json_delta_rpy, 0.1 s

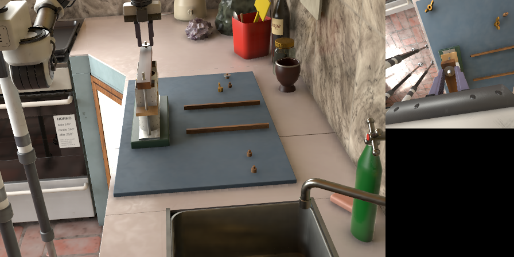R 559 152 233, 0 0 -100, 100 -1 0, 25. Base. Camera 641 -1421 767, 3 88 -48, 100 -6 -6

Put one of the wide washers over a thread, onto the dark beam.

{"arm": {"position": {"x": 0.0, "y": -0.1, "z": -2.6}, "grip": 0.16}}
